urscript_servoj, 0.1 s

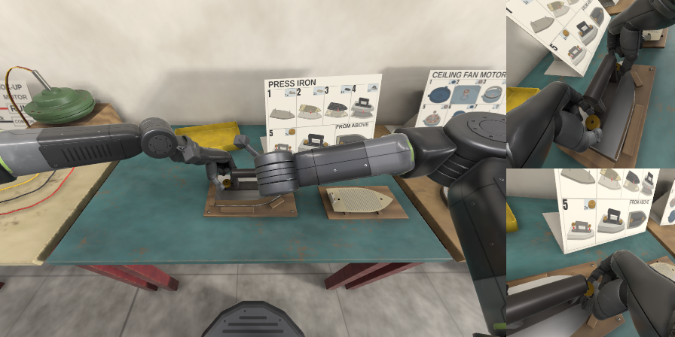R joints 107 24 -99 120 -124 99 -36, 486 -55 72, 20 22 -95, 73 -68 -1, 9, tips 14 30 124, 16 66 125, 6 43 72, -10 40 64, -21 39 58. L joints 115 46 -111 108 103 -37 17, 486 80 73, -21 -21 -96, -72 70 1, 12, tips 15 -28 124, 15 -66 125, 7 -43 74, -10 -40 66, -21 -39 59. Torso joints 178. Base. Head 0 37. Camera 166 1 478, 68 0 -73, 0 -100 0
servoj([1.8598, 0.4213, -1.7357, 2.0891, -2.1635, 1.7305, -0.6366]) # right
rq_move(231) # right
set_thumb([0.014, 0.030, 0.124]) # right
set_index([0.016, 0.066, 0.125]) # right
set_middle([0.006, 0.043, 0.072]) # right
set_ring([-0.010, 0.040, 0.064]) # right
set_little([-0.021, 0.039, 0.058]) # right
servoj([2.0012, 0.8082, -1.9410, 1.8925, 1.8000, -0.6535, 0.2999]) # left
rq_move(224) # left
set_thumb([0.015, -0.028, 0.124]) # left
set_index([0.015, -0.066, 0.125]) # left
set_middle([0.007, -0.043, 0.074]) # left
set_ring([-0.010, -0.040, 0.066]) # left
set_little([-0.021, -0.039, 0.059]) # left
set_torso([0.178])
set_base([0.000, 0.000, 0.0000])
set_head([-0.0001, 0.6492])

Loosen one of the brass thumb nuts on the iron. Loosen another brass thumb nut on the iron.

servoj([1.8780, 0.4339, -1.7651, 2.0937, -2.1654, 1.6803, -0.6764]) # right
rq_move(255) # right
set_thumb([0.016, 0.043, 0.120]) # right
set_index([0.017, 0.053, 0.121]) # right
set_middle([0.006, 0.043, 0.070]) # right
set_ring([-0.010, 0.041, 0.062]) # right
set_little([-0.021, 0.039, 0.056]) # right
servoj([2.0014, 0.8091, -1.9536, 1.8992, 1.7806, -0.6361, 0.3243]) # left
rq_move(255) # left
set_thumb([0.016, -0.039, 0.122]) # left
set_index([0.016, -0.058, 0.123]) # left
set_middle([0.007, -0.044, 0.072]) # left
set_ring([-0.010, -0.040, 0.064]) # left
set_little([-0.021, -0.039, 0.057]) # left
set_torso([0.180])
